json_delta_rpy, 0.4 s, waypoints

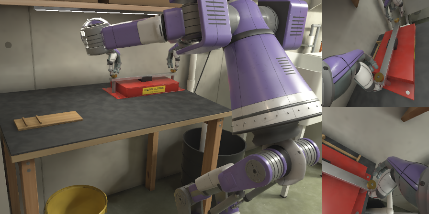R 623 -149 105, -1 0 -100, 99 -13 -1, 44, tips 15 18 124, 24 76 125, 6 76 125, -10 40 66. L 620 195 104, 0 0 -100, -68 73 0, 43, tips 15 -18 124, 24 -77 126, 6 -76 125, -10 -40 66. Base. Camera -628 777 433, 77 -53 -34, -55 -83 7

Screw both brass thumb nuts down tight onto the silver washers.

{"right": {"position": {"x": -0.5, "y": 0.4, "z": -9.6}, "rotation": {"roll": 0.5, "pitch": 0.1, "yaw": 9.9}, "grip": 0.46, "thumb": {"thumb_x": 0.1, "thumb_y": -0.1, "thumb_z": 0.0}, "index": {"index_x": 0.0, "index_y": 0.1, "index_z": 0.0}, "middle": {"middle_x": -0.8, "middle_y": 0.1, "middle_z": 0.0}, "ring": {"ring_x": 0.0, "ring_y": 0.0, "ring_z": -0.3}}, "left": {"position": {"x": 0.1, "y": -0.3, "z": -9.0}, "rotation": {"roll": 0.1, "pitch": 0.0, "yaw": 9.9}, "grip": 0.46, "thumb": {"thumb_x": 0.1, "thumb_y": 0.3, "thumb_z": 0.0}, "index": {"index_x": 0.0, "index_y": 0.1, "index_z": 0.0}, "middle": {"middle_x": 0.0, "middle_y": -0.2, "middle_z": 0.0}, "ring": {"ring_x": 0.0, "ring_y": 0.0, "ring_z": 0.1}}, "base": {"forward": 0.0, "left": 0.2, "turn_left": 0.0}}
